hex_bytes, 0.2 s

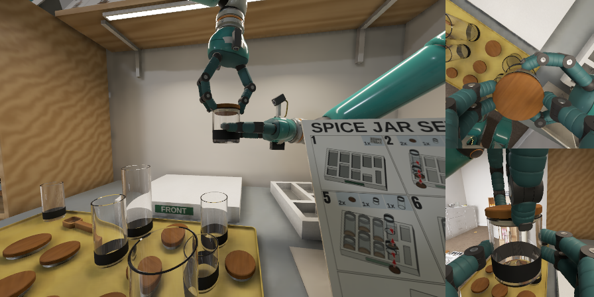R 14 -19 334, -99 -3 -14, -14 -1 99, 52, tips 0 -39 145, 12 30 146, -12 30 146. L 9 -68 330, -4 100 0, 93 4 38, 51, tips 0 34 145, 12 -34 146, -12 -34 146. Base. Camera 236, 0 8 100, 100 0 0

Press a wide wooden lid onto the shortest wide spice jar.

800800800800800800B418008008008008008008008008007FF80381680080080099B8009558678006EA8418006E9841800800800
